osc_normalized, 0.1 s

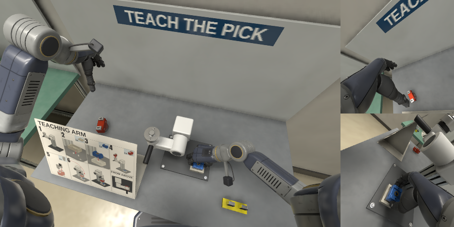R 304 -127 62, -1 0 -100, 25 97 0, 43, tips 15 18 124, 24 75 125, 6 76 125, -10 42 56, -22 42 51. L 514 255 396, 0 0 -100, -100 0 0, 96, tips 15 12 123, 21 -106 124, 4 -106 125, -13 -107 122, -28 -104 102. Base. Head 0 57. Camera 103 0 788, 54 0 -84, 0 -100 0

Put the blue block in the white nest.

[-0.003, -0.003, -0.013, -0.007, -0.005, 0.000, 0.41, 0.000, 0.000, 0.000, 0.000, 0.000, 0.000, 0.000, 0.000, 0.000, 0.000, 0.000, 0.000, 0.000, 0.000, 0.000, 0.000, 0.000, 0.000, 0.000, 0.000, 0.000, -1.00, 0.000, 0.000, 0.000, 0.000, 0.000, 0.000, 0.000, 0.000, 0.000, 0.000, 0.000, 0.000, 0.000, 0.000, 0.000, 0.000, 0.000, 0.000, 0.000, 0.000]
